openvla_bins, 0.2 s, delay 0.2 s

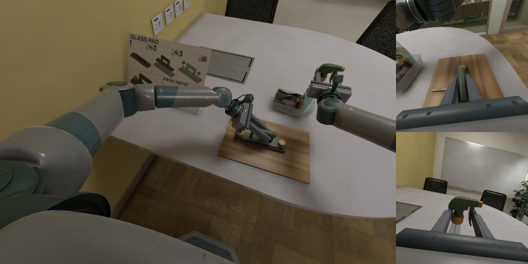R 534 -245 749, 39 -69 61, 92 27 -27, 53. L 282 12 732, 78 54 31, -30 76 -58, 24. Base. Head 22 53. Camera 662, 0 -60 -80

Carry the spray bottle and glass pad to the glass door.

128 125 125 128 128 128 98 129 121 119 128 128 128 1 128 128 128 128 128
